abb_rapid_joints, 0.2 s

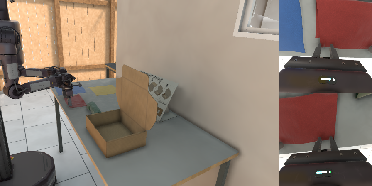R joints -4 4 -25 101 12 -94 13, 404 -98 824, 2 0 -100, 1 -100 0, 27. L joints -3 5 -32 100 26 -95 6, 397 83 825, 2 0 -100, 1 -100 0, 28. Torso joints 819. Base. Camera 176 -1575 1461, 46 82 -34, 88 -47 6
T_ROB_R: MoveAbsJ [-4.3,3.6,-24.8,100.8,12.2,-94.4,12.5], vmax, fine, tool0;
T_ROB_R: g_MoveTo 27.0;
T_ROB_L: MoveAbsJ [-2.6,5.0,-31.5,100.3,26.2,-94.8,6.1], vmax, fine, tool0;
T_ROB_L: g_MoveTo 28.0;
Set_torso [819.4];
Set_base [0.0,0.0,0.0];

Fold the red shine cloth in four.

T_ROB_R: MoveAbsJ [-3.8,2.7,-24.2,98.9,12.0,-94.3,12.0], vmax, fine, tool0;
T_ROB_L: MoveAbsJ [-2.5,4.0,-30.7,98.5,25.8,-94.5,5.5], vmax, fine, tool0;
Set_base [0.0,-0.1,0.0];
